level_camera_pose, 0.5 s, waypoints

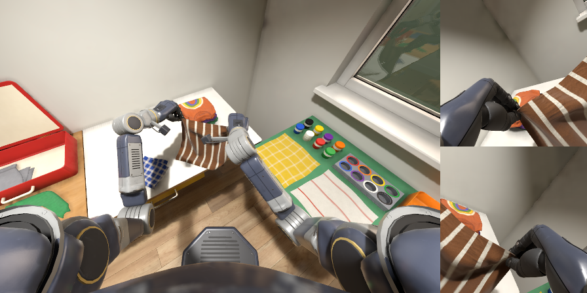R 49 465 425, -1 89 46, 8 -46 88, 0, tips 16 43 124, 22 51 126, 4 47 126, -12 47 122, -28 49 109. L -179 462 488, 25 88 41, -38 47 -80, 0, tips 16 -43 124, 22 -51 126, 6 -46 126, -12 -47 122, -27 -49 110. Base. Head 0 54. Camera 1431, 0 81 58, 100 0 0
R512616356499589546508454588000t500500500i500500500m500500500r500500500l500500500 L455615372525588541462547420000t500500500i500500500m500500500r500500500l500500500 B500500500 E500500

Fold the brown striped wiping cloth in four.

R514621364496588547505453588000t504536478i497477489m501489494 L458620379527588539460547422000t505463478i497523489m499511494 E501500
